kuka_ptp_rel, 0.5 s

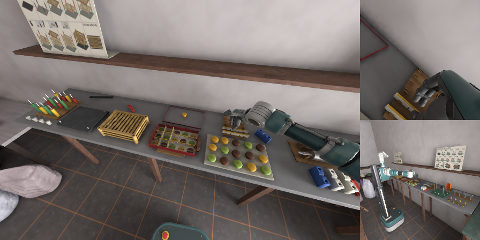R joints 76 58 -84 106 49 -60 55, 598 -208 59, 5 0 -100, 100 3 5, 13, tips 15 33 125, 23 61 125, 6 61 126, -10 41 66, -22 39 60. Torso joints 639. Base. Head 9 46. Camera 133 8 542, 69 11 -72, 15 -99 0

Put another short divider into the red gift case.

PTP_REL {A1 -1.33, A2 0.19, A3 0.41, A4 -1.81, A5 -2.35, A6 -1.64, A7 4.77}
GRIP(12.6)
